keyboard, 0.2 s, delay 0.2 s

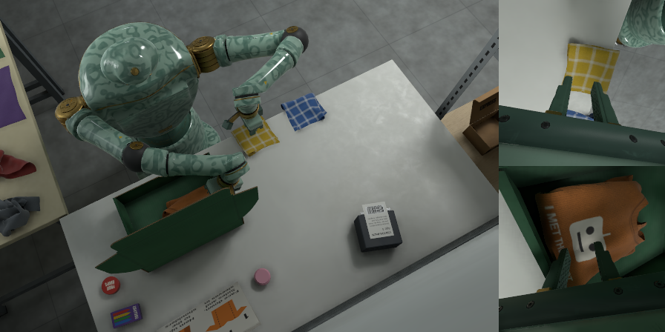R -176 1339 417, -37 90 -22, -81 -43 -41, 36. L -58 1269 648, 0 100 1, -47 -1 88, 29. Base. Camera 2210, -4 93 37, 100 5 0

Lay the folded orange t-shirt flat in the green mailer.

R> d2 r11 w1 i1 l2 z4
